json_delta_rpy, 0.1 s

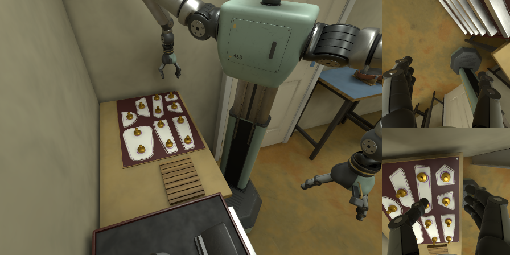R -99 -547 1038, -1 1 -100, -74 67 1, 74, tips 0 -47 145, 23 45 147, 0 45 147, -23 45 147. L 379 381 1116, -1 0 -100, 0 -100 0, 126, tips 0 76 145, 23 -74 147, 0 -74 147, -23 -74 147. Base. Camera 866 166 1676, -64 -37 -67, -51 86 2

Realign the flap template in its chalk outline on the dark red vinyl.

{"done": true}
